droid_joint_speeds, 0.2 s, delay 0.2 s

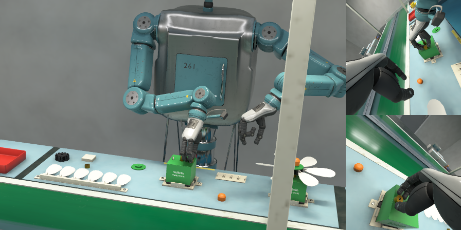R joints 34 2 -72 102 -10 -108 84, 373 28 100, 0 0 -100, 96 -29 0, 16, tips 13 31 124, 24 63 125, 6 61 124. L joints 35 63 -38 119 80 -62 -21, 407 232 204, 1 0 -100, -47 88 0, 16, tips 15 -25 124, 16 -68 125, 7 -44 74. Torso joints 349. Base. Camera 2046 339 810, -93 -21 -31, -24 97 5

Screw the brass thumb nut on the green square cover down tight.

[0.48, 0.61, -0.18, 0.16, 1.15, 1.32, -1.44, 0.86, 0.000, 0.000, 0.000, 0.000, 0.000, 0.000, 0.000, 0.000, 0.000, 0.00, 0.00, 0.00, 0.00, 0.00, 0.00, 0.00, 0.84, 0.000, 0.000, 0.000, 0.000, 0.000, 0.000, 0.000, 0.000, 0.000, 0.000, 0.000, 0.000, 0.00]
